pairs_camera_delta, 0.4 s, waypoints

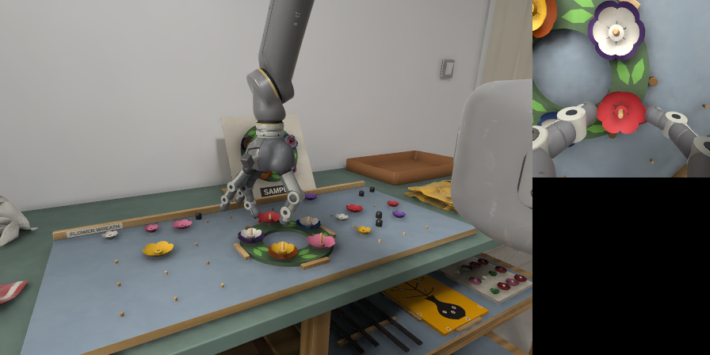R 8 80 722, 0 97 26, -84 -14 52, 54, tips 0 -40 175, 30 111 167, 0 38 178, -30 111 167. Base. Camera 327, 0 -96 -27

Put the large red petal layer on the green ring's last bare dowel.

position x=+0 y=+8 z=+1 rotation rx=+0.1 ry=+0.0 rz=+0.1 grip=-15 thumb thumb_x=+0 thumb_y=+3 thumb_z=-1 index index_x=+0 index_y=+0 index_z=+0 middle middle_x=+0 middle_y=-4 middle_z=-1 ring ring_x=+0 ring_y=+0 ring_z=+0 | base forward=+0 left=+0 turn_left=+0.0
